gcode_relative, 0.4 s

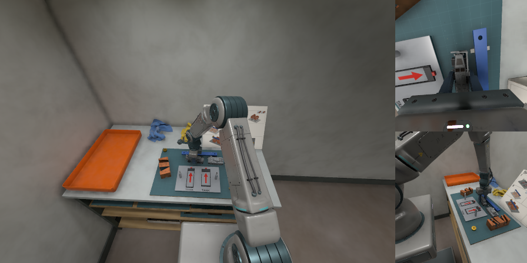R 557 190 830, 0 0 -100, 99 -10 0, 34. Base. Camera 6 153 1594, 73 2 -69, 3 -100 0

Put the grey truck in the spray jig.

G91 G1 X-9.3 Y1.0 Z31.7 A0.0 B0.0 C-6.3 S24.1
